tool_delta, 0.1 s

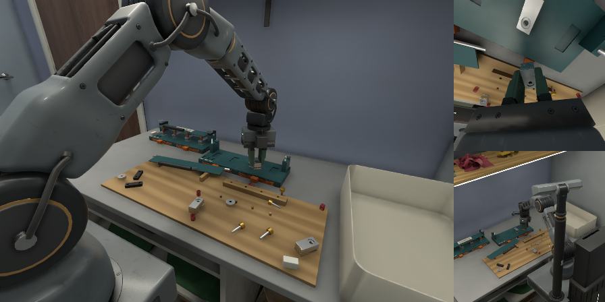R 98 291 588, 0 100 0, 99 0 12, 21. Base. Camera 377, 0 41 91, 100 -1 0

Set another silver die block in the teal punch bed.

R550481504500500524494 B500500500
